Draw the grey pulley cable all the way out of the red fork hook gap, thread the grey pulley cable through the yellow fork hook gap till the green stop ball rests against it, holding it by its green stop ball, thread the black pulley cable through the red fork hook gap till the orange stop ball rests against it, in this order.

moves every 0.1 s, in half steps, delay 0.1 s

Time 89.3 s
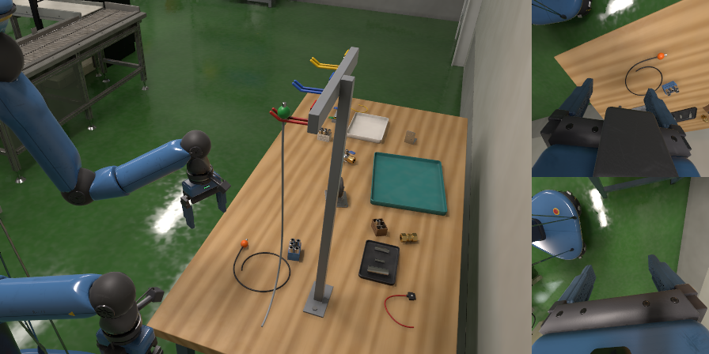C536 R440716384503600502594497467094e359665392 L463716501507600497578497563094e384684493

hold
B497502500
B490506500
B481512500
B473518500
B467523499
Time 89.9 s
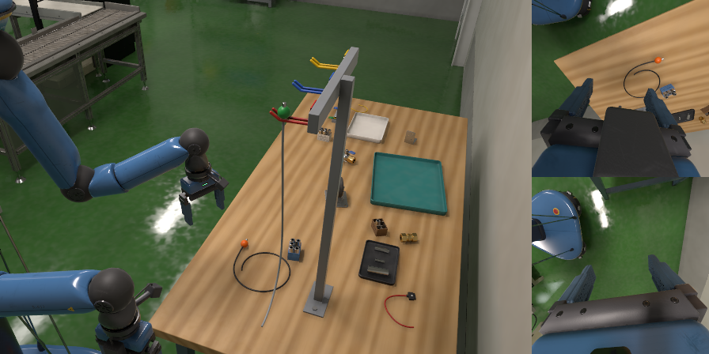C536 R437717389503600502594498467094e356665396 L460716506507600497578497563094e382684497

B463525499
B462525500
B465523500
B470520499
B477515499
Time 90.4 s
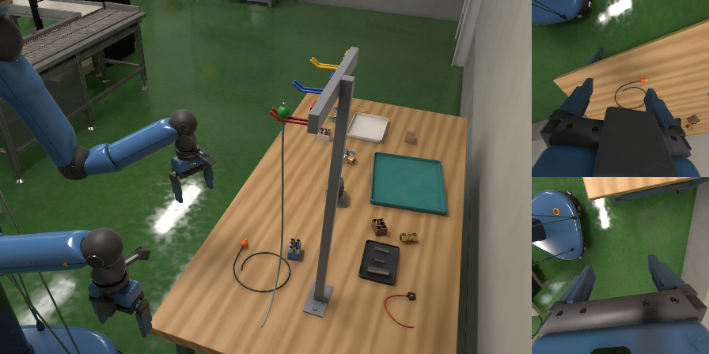C536 R427715413504600501594497466094e347665418 L450716529507600496578497563094e372684519

B485510500
hold
hold
L502500495
hold
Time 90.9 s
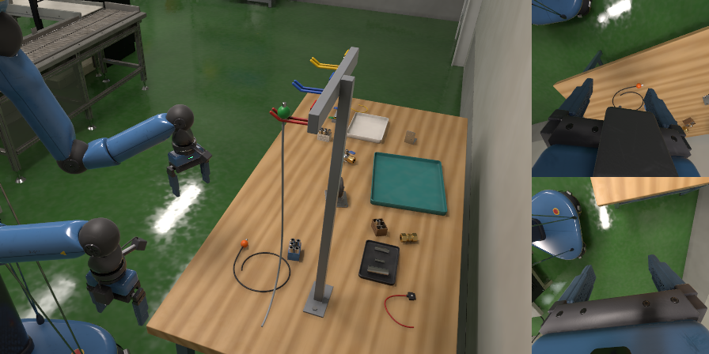C536 R425716418504600501594497466094e344665426 L448716535507600497578497563094e369684526

hold
hold
L503492497499504497460
L510484487501510494460
L517472477502518490460
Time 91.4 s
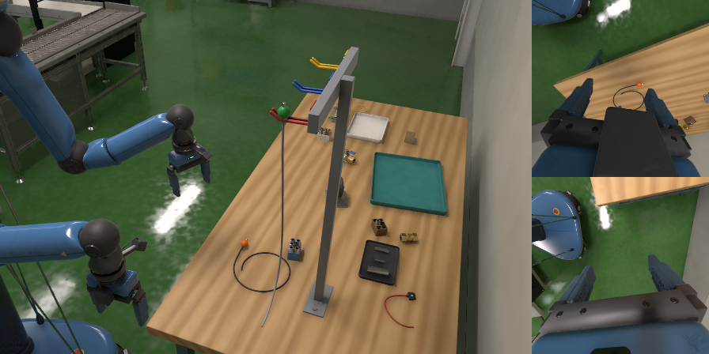C536 R425716418504600501594497466094e344665426 L449715534508600496579496561094e369684526

L522464470502524486500
L525458469502526481471
L525456469503528477500
L525456469503528477500
L523454469505528480500
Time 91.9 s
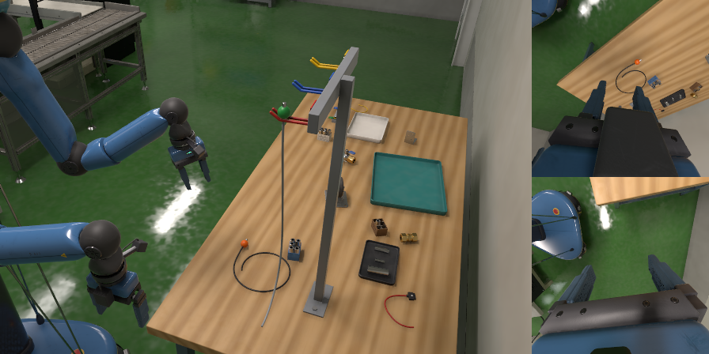C536 R425716418503600502594497466094e344665426 L455704525524597496589480540050e370684524

L525452468505528480500
L525450468505528480500
L524450467507528479500
L524448467507528479500
L524448467507528479500
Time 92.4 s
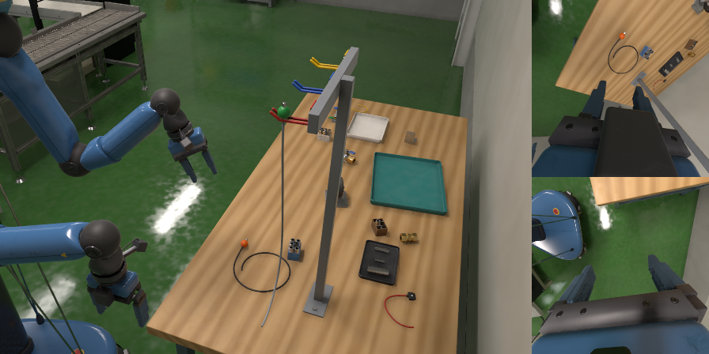C536 R425716418503600502594497466094e344665426 L462691516541591492591461514050e372683523

L525446468510528478500
L525446468512528479500
L524444467511528481500
L524444465511528481500
L524442467511528481500
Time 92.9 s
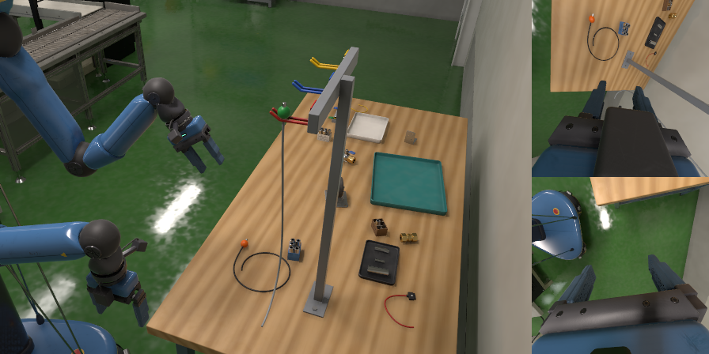C536 R425716418503600502594497466094e344665426 L469675507555583487581444485050e377681520

L524440467513528482500
L524438465515528481500
L524438465515526481500
L525438463514526482500
L523436462516526483500
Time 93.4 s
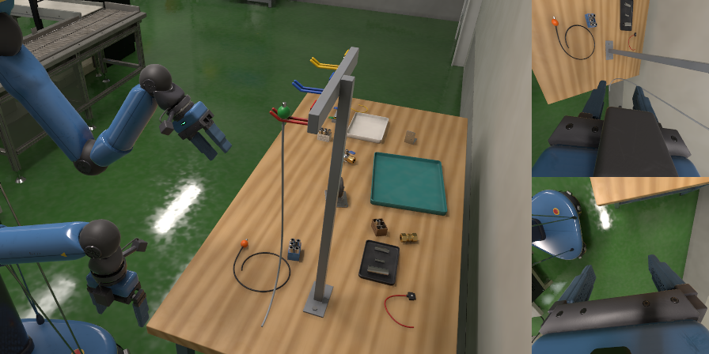C536 R425716418503600502594497466094e344665426 L475659497565574482562434458050e385677516

L523436462519526482500
L524436465519526482500
L523432462518528484500
L523432464520526485500
L523432462522526486500
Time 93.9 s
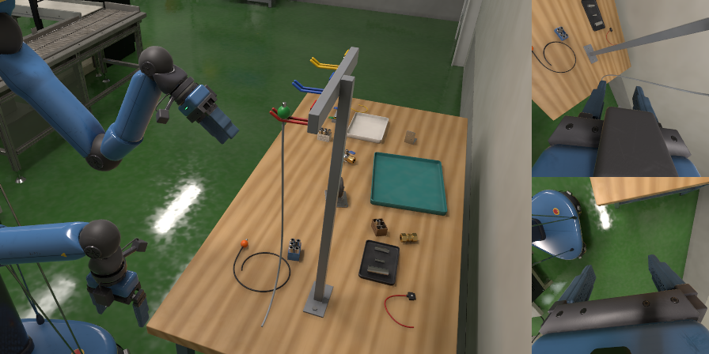C536 R425716418503600502594497466094e344665426 L482640487571566477537436433050e396669511

L523432462521526487500
L523432462523524488500
L524430460523524488500
L523430462525524489500
L523432462524524491500
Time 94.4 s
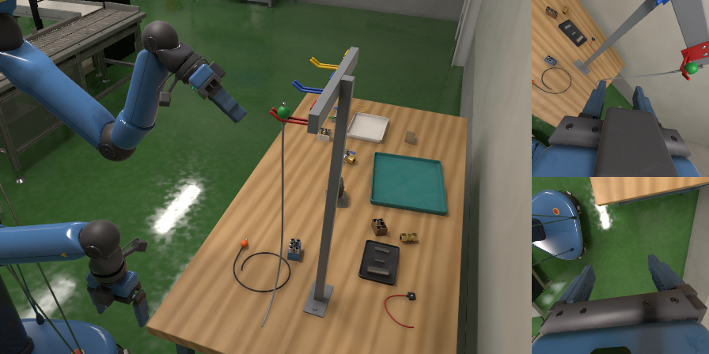C536 R425716418503600502594497466094e344665426 L489622476573563474512450414050e409656503

L523432462524524491500
L522432461526524492500
L522432461526524490500
L523436464523524488500
L523440464521522492500
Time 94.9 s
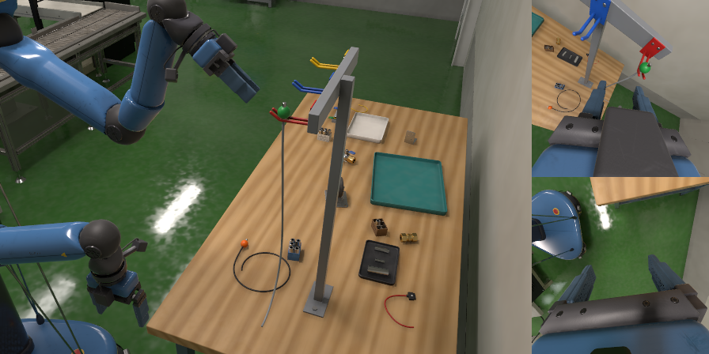C536 R425716418503600502594497466094e344665426 L496603465572563472487473405050e419639495

L521446468523520502500
L520452470526520510500
L522460470525518513500
L520470474522516514500
L515484481516512509500
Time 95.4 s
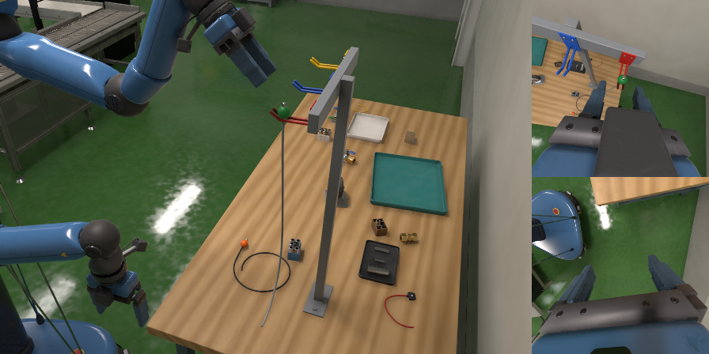C536 R425716418503600502594497466094e344665426 L502590456563574475469494405050e425616488

L511496490509508504500
L506502496
L500500500502500501500
hold
hold
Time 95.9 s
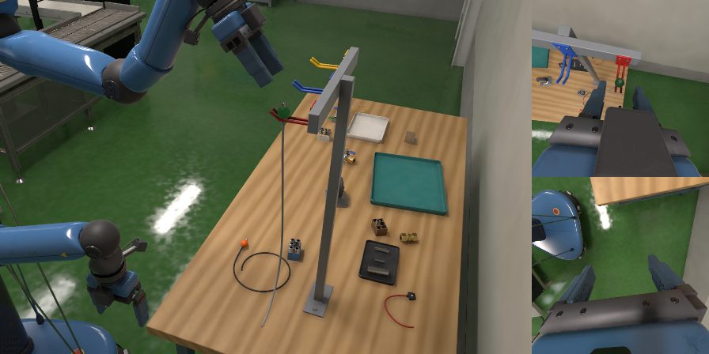C536 R425716418503600502594497466094e344665426 L504589454558578477464499407050e426608487

hold
L500500500
L501500498
hold
L500498500
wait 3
L503506499501500503500
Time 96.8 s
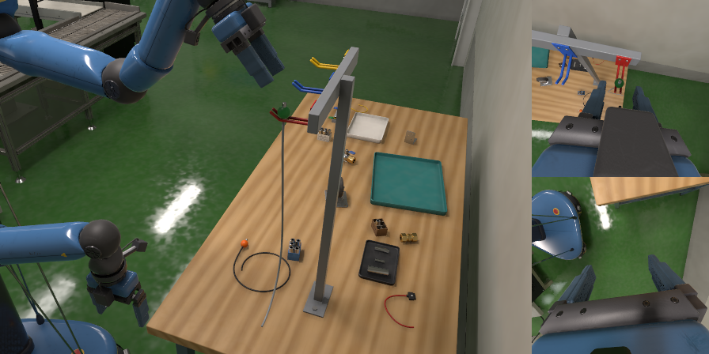C536 R425716418503600502594497466094e344665426 L504589454559578477464499407050e426607487

L505514498502500505500
L506520496502500510500
L507524494505500513500
L510530493508500517500
L511532494508502517500
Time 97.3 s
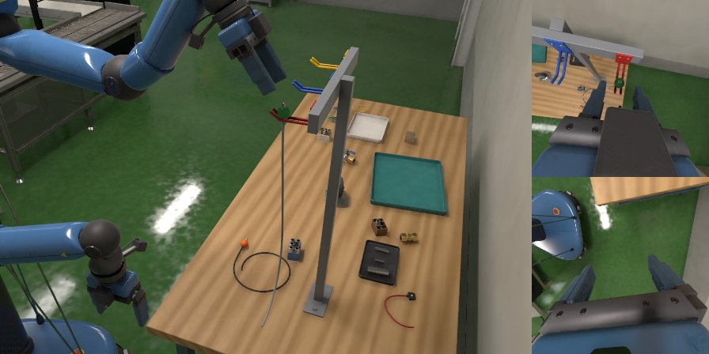C536 R425716418503600502594497466094e344665426 L506594453553582479465499406050e426605487

L513532495507502514500
L513532495504500511500
L511528496502498505500
L511522496
L509520495
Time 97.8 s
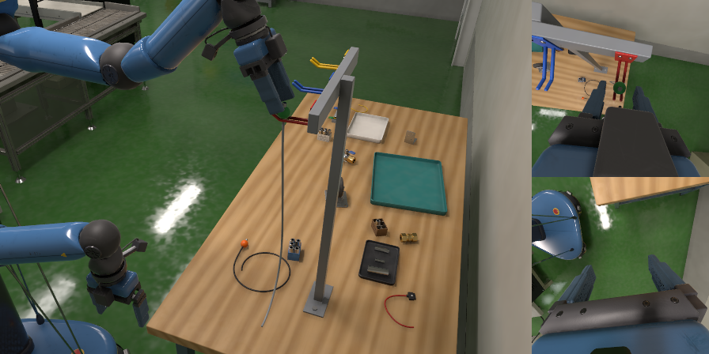C536 R425716418503600502594497466094e344665426 L509603451542589484464500407050e426599486

L508516497500502500500
L503510499
L500502500500500500500
hold
L500496500500500500460
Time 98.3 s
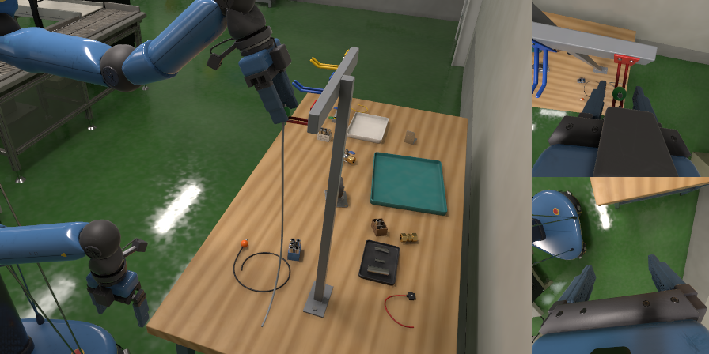C536 R425716418503600502594497466094e344665426 L511607451542589484464500407050e426600486

L500498500500500500460
L499498502500500500460
hold
L498500499500500500460
L498500499
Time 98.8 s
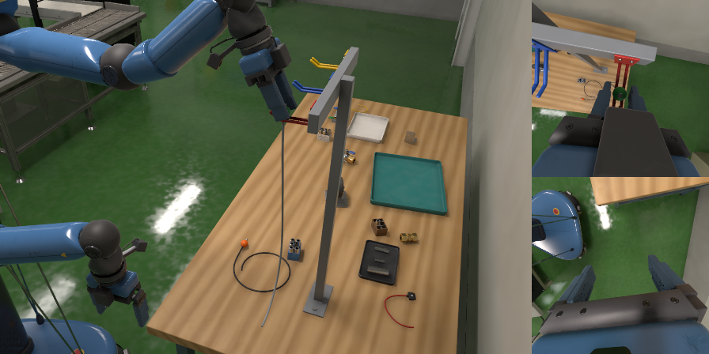C536 R425716418503600502594497466094e344665426 L511606451542589484464500407026e426599486

hold
hold
hold
hold
hold
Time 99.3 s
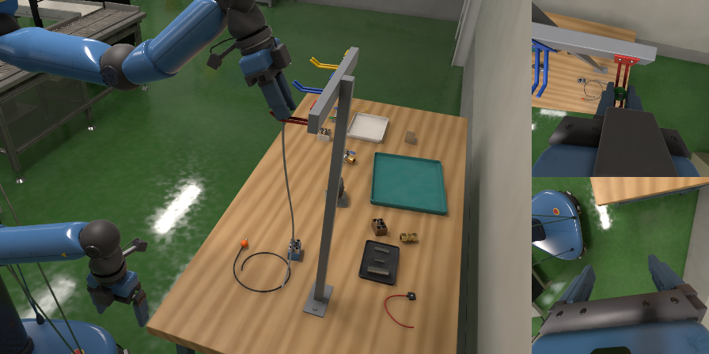C536 R425716418503600502594497466094e344665426 L511606451542589484464500407024e426600486

hold
L498488499
L496478500
L487476505499500497500
L479480508496500494500
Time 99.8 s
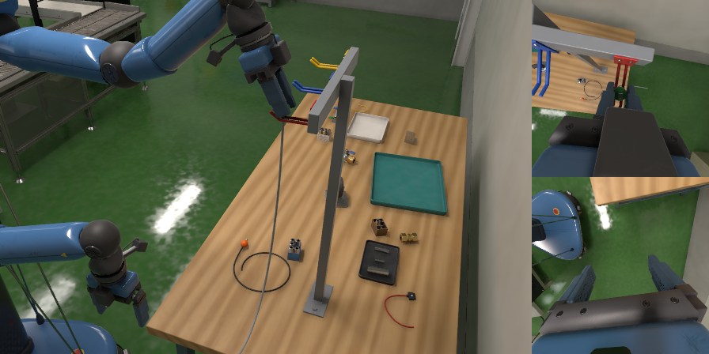C536 R425716418503600502594497466094e344665426 L511604451542589484464500407024e426598486

L478488510496500489500
L478494510495500487500
L482498507493500486500
L482498507493500486500
L479498508492500483500
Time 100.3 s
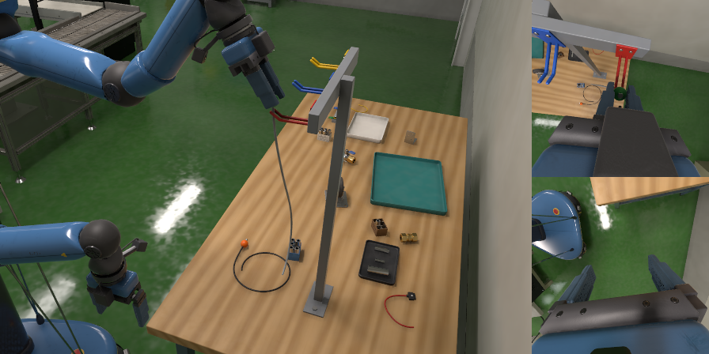C536 R425716418503600502594497466094e344665426 L505601453551583479464499407024e425611487

L474496510492498479500
L468496517491498476500
L467496525490498478500
L474498534493496482500
L484498541498496486500
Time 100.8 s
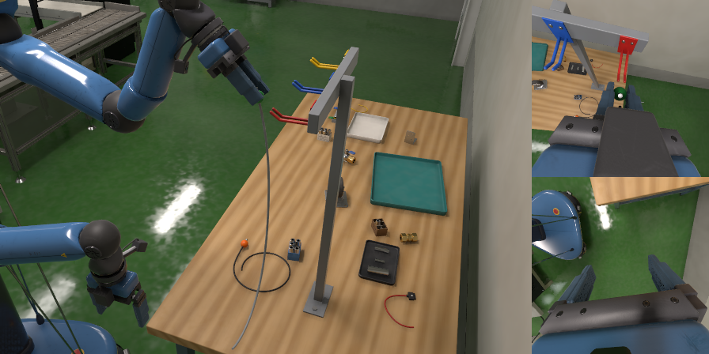C536 R425716418503600502594497466094e344665426 L498601457567570474465498406024e421628489

L498498548500496491500
L510500555502494496500
L521500566504494500500
L528500578506492501500
L532498586504492502500
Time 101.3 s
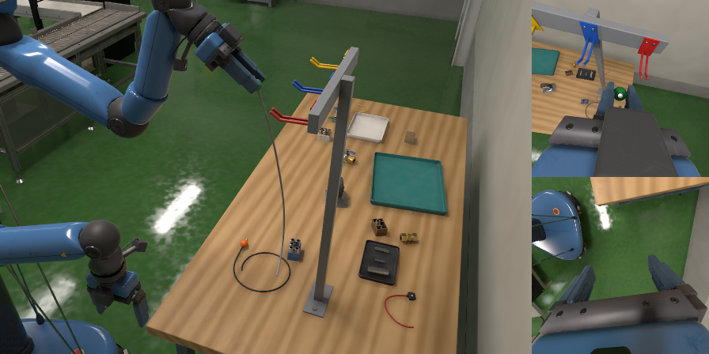C536 R425716418503600502594497466094e344665426 L499601471573565477469501405024e422634496

L531498588503492503500
L529498587503494503500
L528498580502494505500
L524500568501496507500
L519500555502498510500
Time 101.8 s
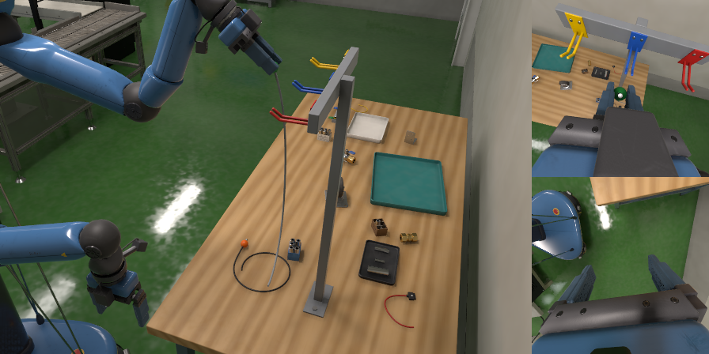C536 R425716418503600502594497466094e344665426 L508601495572568484475503403024e427630510

L513500541501500507500
L506498527500500504500
L501498512
hold
hold
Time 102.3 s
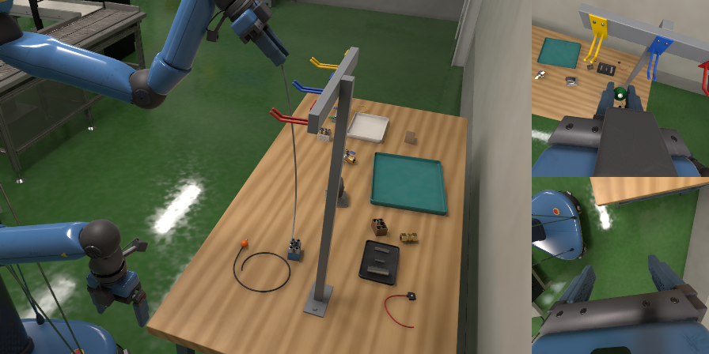C536 R425716418503600502594497466094e344665426 L511601505568572485476502403024e429626517

hold
hold
hold
hold
hold
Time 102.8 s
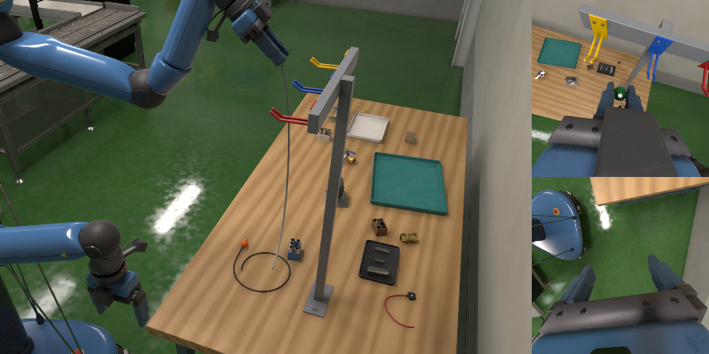C536 R425716418503600502594497466094e344665426 L511601504568572485476502403024e429626516

hold
L498498499
hold
hold
hold
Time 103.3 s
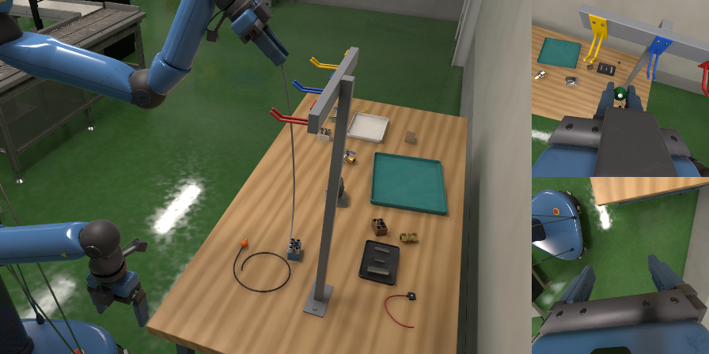C536 R425716418503600502594497466094e344665426 L511601504568572485476502403024e429626516

hold
hold
hold
L499498502
L504498515
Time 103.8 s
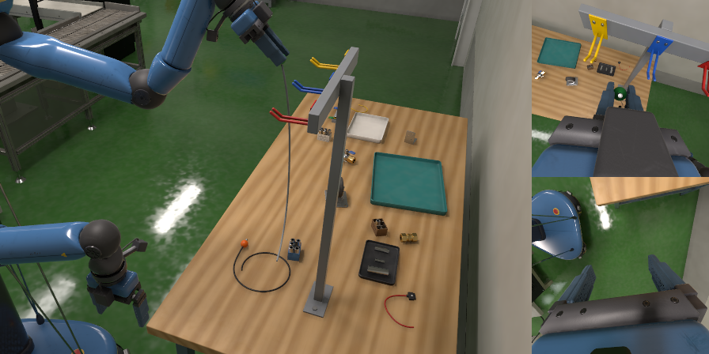C536 R425716418503600502594497466094e344665426 L511601504568572485476502403024e429626516

L510500531501500503500
L517500549501500507500
L524500563500498509500
L529502559500498509500
L531500544501500507500
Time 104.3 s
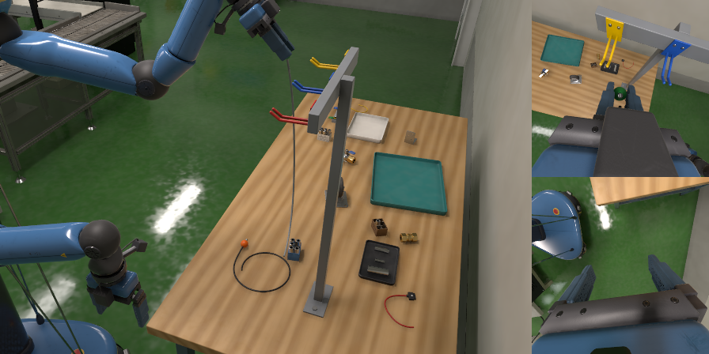C536 R425716418503600502594497466094e344665426 L515601514564575486476502403024e431621523

L535498524500500504500
L541500507500500504500
L537500495500500504500
L534498489501500503500
L532498488501498503500
